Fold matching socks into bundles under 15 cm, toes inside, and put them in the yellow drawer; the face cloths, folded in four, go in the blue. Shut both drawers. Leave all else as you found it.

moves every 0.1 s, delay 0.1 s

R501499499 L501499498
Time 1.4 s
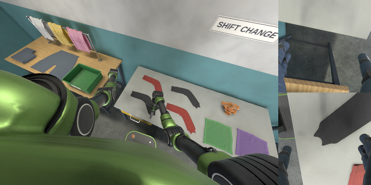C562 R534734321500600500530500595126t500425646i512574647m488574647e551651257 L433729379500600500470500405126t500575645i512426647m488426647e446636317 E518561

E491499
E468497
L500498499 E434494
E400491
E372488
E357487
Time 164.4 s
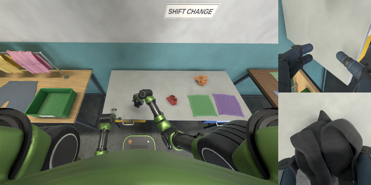C560 R498716343500600500597500477023t500480646i512521647m488520647e550655260 L442719318499571571500571429045t500531646i512470646m488470647e448648207 E500560

B492493500
B492493500
B491493500
B492494499
B493494499
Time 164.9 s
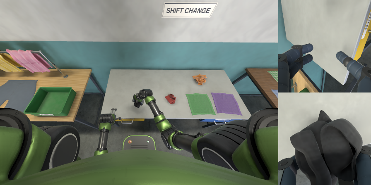C560 R501715346500600500597500478023t500480646i512521647m488520647e553653263 L445717320499571570500570429045t500531646i512470646m488470647e452646209 E500560

B494495499
B494495500
B495496500
B497497500
hold
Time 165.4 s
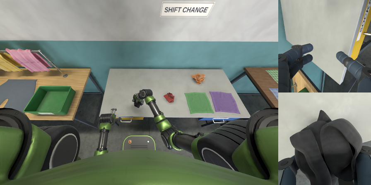C560 R495722343500600500597500477023t500480646i512521647m488520647e546660260 L439724317499571571500571429045t500531646i512470646m488470647e445653207 E500560

B499500500
B499500500
B498498500
B497497500
B495496500
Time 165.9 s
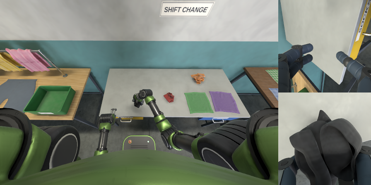C559 R496716345500600500597500476023t500480646i512521647m488520647e547654261 L440718320500571570499570429045t500531646i512470646m488470647e445647209 E500560

B494496500
B493494500
B492494499
B492493499
B492493499
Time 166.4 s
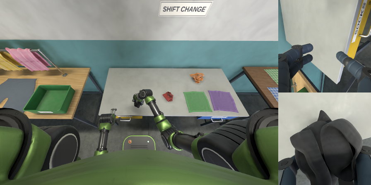C560 R498714341500600500597500476023t500480646i512521647m488520647e550653258 L442716316500571571499571429045t500531646i512470646m488470647e448646205 E500560

B492493500
B492494500
B492494500
B492494500
B493494500
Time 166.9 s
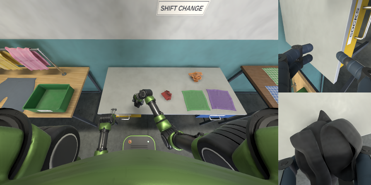C560 R498716344500600500597500477023t500480646i512521647m488520647e549655261 L442719318499571571500571429045t500531646i512470646m488470647e448648208 E500560

B494495499
B495496499
B496497500
hold
hold
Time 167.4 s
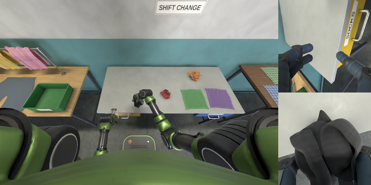C560 R497715345500600500597500477023t500480646i512521647m488520647e549654262 L441718320499571571500571429045t500531646i512470646m488470647e447647209 E500560

B499499500
hold
B497497500
B496497499
B494495499
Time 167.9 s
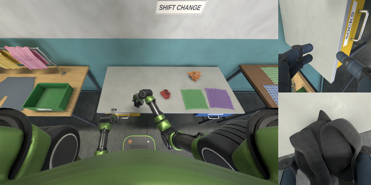C560 R498715344500600500597500477023t500480646i512521647m488520647e550654261 L442718319499571570500570429045t500531646i512470646m488470647e448647208 E500560

B494495500
B493494500
B492494500
B491493499
B492493500
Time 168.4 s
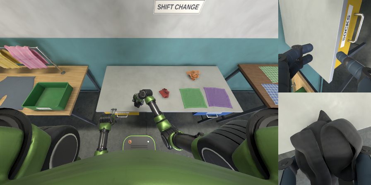C560 R499716342500600500597500478023t500480646i512521647m488520647e551654260 L443718317499571571500571429045t500531646i512470646m488470647e450647206 E500560

B492493499
B492493500
B492494499
B493494500
B494495499
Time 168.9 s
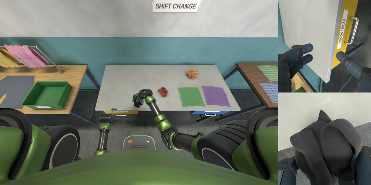C560 R498715340500600500597500477023t500480646i512521647m488520647e550653257 L442717315499571571500571429045t500531646i512470646m488470647e448646203 E500560

B494495500
B495497500
B497498500
B499499500
B499499500
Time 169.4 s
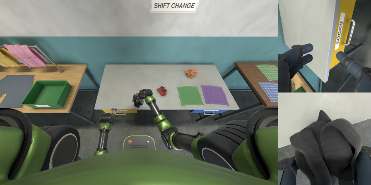C560 R497718347500600500597500476023t500480646i512521647m488520647e548656264 L441720322500571571499571429045t500531646i512470646m488470647e446650211 E500560

B498498500
B496497500
B494495500
B493494499
B493494499
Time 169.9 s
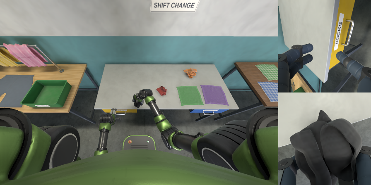C560 R498718345500600500597500476023t500480646i512521647m488520647e550656261 L442720321500571570499570429045t500531646i512470646m488470647e448649209 E500560

B494495500
L500500500 B495496500
hold
hold
hold
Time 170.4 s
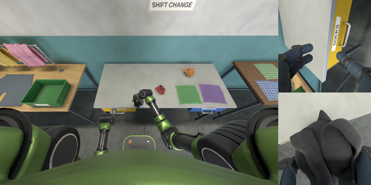C560 R497713343500600500597500476023t500480646i512521647m488520647e547652259 L441716318500571571499571429045t500531646i512470646m488470647e445645207 E500560

hold
hold
hold
hold
L501501499
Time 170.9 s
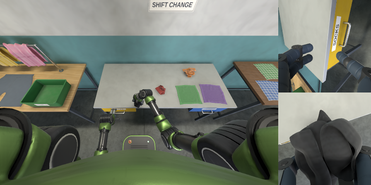C560 R497713342500600500597500476023t500480646i512521647m488520647e548652259 L441716318500571571499571429045t500531646i512470646m488470647e446645207 E500560

R500499499e500504500 L500503499e500504500
Re500507500 L500506499e500507500
Re500511500 L500510499e500511500
Re500514500 L500513499e500514500
Re500517500 L501516499e500517500
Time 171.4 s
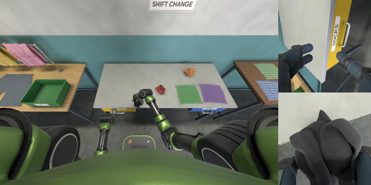C559 R500713346500600500597500476023t500480646i512521647m488520647e551653263 L444717321500571571499571429045t500531646i512470646m488470647e449647210 E500560

R501498499e500521500 L501519499e500521500
Re500523501 L500522499e500523500
Re500526501 L500524499e500526500
Re499527502 L500526499e500527500
Re499528503 L500528499e500529500
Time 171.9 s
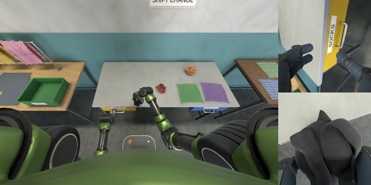C560 R497707347500600500597500476023t500480646i512521647m488520647e547655263 L440719322500571571499571429045t500531646i512470646m488470647e446648211 E500560

Re498529504 L500529499e500529500
Re498529504 L500530499e500530500
R500499499e498529505 L501531499e500530500
Re498529506 L501531499e500530500
Re497529506 L501530499e500530500
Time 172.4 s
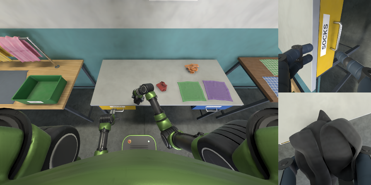C560 R502694343500600500597500477023t500480646i512521647m488520647e553655262 L447719318499571571500571429045t500531646i512470646m488470647e452649207 E500560

Re497528507 L500529499e500530500
Re497528507 L500527499e500529500
Re497526508 L500525499e500528500
Re497524507 L500523499e500526500
R500500499e497521507 L500520499e500522500
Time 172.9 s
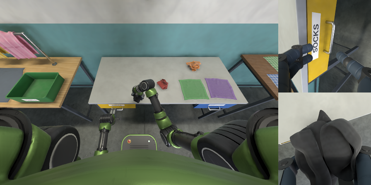C560 R495688344500600500597500477023t500480646i512521647m488520647e545657264 L439722319499571571500571429045t500531646i512470646m488470647e445651208 E500560

Re497517506 L500518499e500519500
Re498514505 L500514499e500515500
L501511499e500512500
L501508499
hold
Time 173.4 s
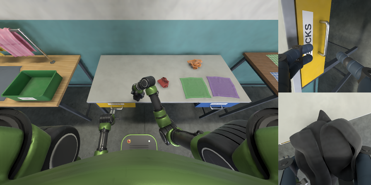C560 R498679341500600500597500477023t500480646i512521647m488520647e547655264 L442720315499571571500571429045t500531646i512470646m488470647e449650205 E500560

hold
hold
hold
L501503503t500495500i500504500m500505500
L501507506
L502511511499500500500t500495500i500504500m500505500
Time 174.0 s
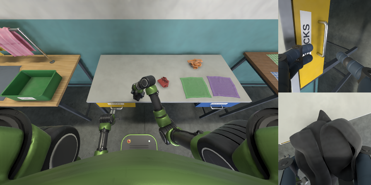C560 R498678341500600500597500477023t500480646i512521647m488520647e547655264 L442720316499571571500571429041t500529646i512471646m488471647e448650205 E500560

L502515514t500495500i500504500m500505500
L502517516498500500500t500496500i500504500m500505500
L502519517498500500500i500504500
L502519517498500499500t500494498i500504499m500504499
L502519518t500499500i500502500m500501500
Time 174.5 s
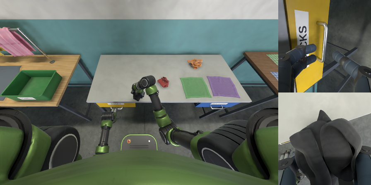C560 R498678341500600500597500477023t500480646i512521647m488520647e547655264 L443726321499572569500569428029t500523646i512477646m488478646e448652211 E500560

L501518518
L501519517499500500500i500500501
L500518517
L500517515
L500514513
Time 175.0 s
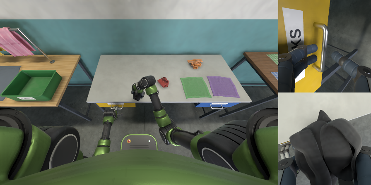C560 R498678341500600500597500477023t500480646i512521647m488520647e547655264 L443734328499573568501568427027t500522645i512478647m488479646e447655222 E500560

L500511511
hold
hold
L500501501
hold
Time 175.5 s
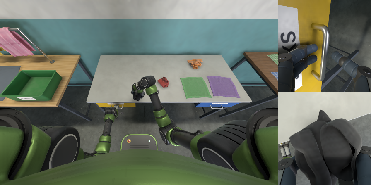C560 R498678341500600500597500477023t500480646i512521647m488520647e547655264 L443738332499573568501568427027t500522645i512478647m488479646e447656226 E500560

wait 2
Lt500495500i500505500m500505500
hold
Lt500495500i500505500
Lt500495500i500505500m500505500
Lt500495500i500505500m500505500
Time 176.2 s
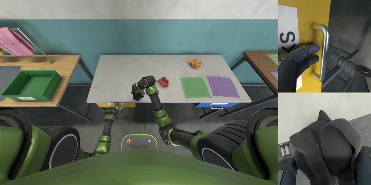C560 R498678341500600500597500477023t500480646i512521647m488520647e547655264 L443738332499573568501568427018t500518645i512482647m488483646e447656226 E500560

Lt500495500i500505500
Lt500495500i500506500m500505500
Lt500499500i500501500m500501500
Lt500488494i500510495m500510496
Lt500476486i500519490m500519491
L501500499t500469479i500526486m500526486
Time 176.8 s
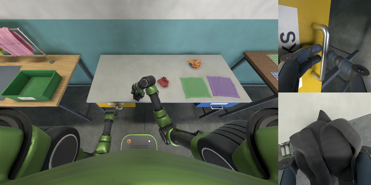C560 R498678341500600500597500477023t500480646i512521647m488520647e547655264 L443738332499573568501568427007t500512645i512487647m488487647e447656226 E500560

Lt500471481
Li500526487
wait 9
L501498495
L501498490
L501499484
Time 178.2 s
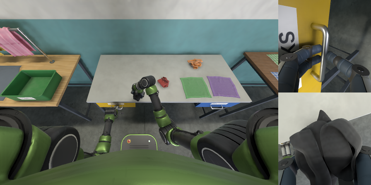C560 R498678341500600500597500477023t500480646i512521647m488520647e547655264 L443738332499573568501568427005t500510644i512488646m488488646e447656226 E500560

L501499478
R501499498 L501499473t500474484i500528485m500527485
L501500470t500481490i500532482m500531483
L500506469i500523487m500523488
L499501478i500515493m500514494
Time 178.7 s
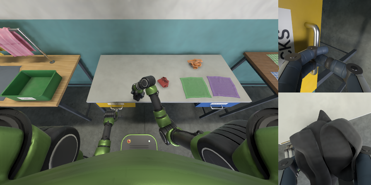C560 R497678340500600500597500478023t500480646i512521647m488520647e547655264 L443738324499573568501568427000t500492634i512499642m488499641e447654218 E500560

L500499479t500493497i500514493m500514493
L500499482t500514512i500496505m500497505
L501499488i500497504
Lt500513510m500499503
Lt500510506i500502499m500501499
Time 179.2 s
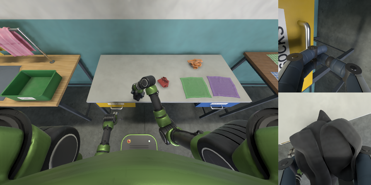C560 R498678341500600500597500477023t500480646i512521647m488520647e547655264 L443738318499573568501568427000t500494638i512496647m488496647e447653213 E500560

Lt500510506i500502499m500502499
Li500501499m500501499
Lt500510505
Lt500511505i500501500
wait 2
Lt500510505
Li500499500
Lm500499501
L500499500502500500500t500511505i500498500m500498501
L501499501505500500500t500518505i500490501m500491501
L501499502509500500500t500528506i500481502m500481502
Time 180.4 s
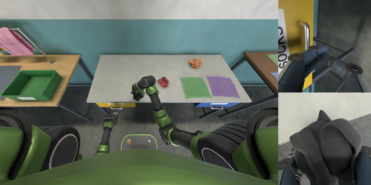C560 R498678341500600500597500477023t500480646i512521647m488520647e547655264 L443738318499573569501569427000t500496638i512497647m488497647e447652213 E500560

L501499503514500500500t500531506i500479502m500479502
L501499504518500500500i500483501m500483501
L501499504520500500500i500491499m500491499
L502498505521500500500t500502501m500496499
L502499505521500500500i500499499m500499499
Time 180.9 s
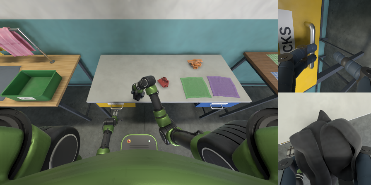C560 R498678341500600500597500477023t500480646i512521647m488520647e547655264 L443737320499560580501580440033t500526644i512476648m488476648e448651209 E500560

L502499505521500500500
L502499506522500500500
L501499505521500500500
L501498505520500500500t500499500
L501498504518500500500i500501499m500501499
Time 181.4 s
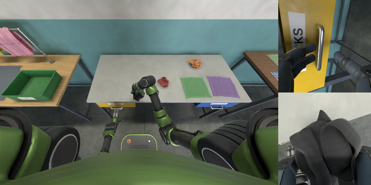C560 R498678341500600500597500477023t500480646i512521647m488520647e547655264 L444737323499534594501594466034t500526645i512475647m488475647e448650207 E500560

L501499504516500500500
L501499503512500500500
L501499502508500500500t500500501
hold
hold
